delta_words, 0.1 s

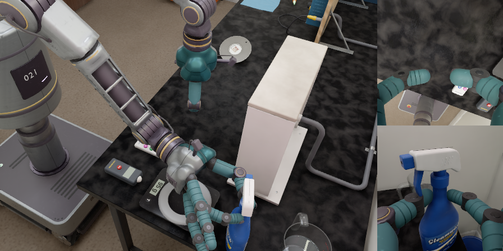R 147 785 420, 74 15 -66, -67 0 -74, 24, tips 0 -28 231, 37 137 227, 0 24 234, -37 140 224. L 34 798 845, 0 100 4, -6 4 -100, 34, tips 0 33 208, 37 -162 208, 0 -30 211, -37 -164 207. Camera 973, 1 74 67, 100 -2 0

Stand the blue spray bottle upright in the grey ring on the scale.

R left 5 up 26 away 4 tipaway 0 close 15t500526489i500505497m500461482r500489506 L right 0 tipaway 0t500501500i500498498m500499500r500500500
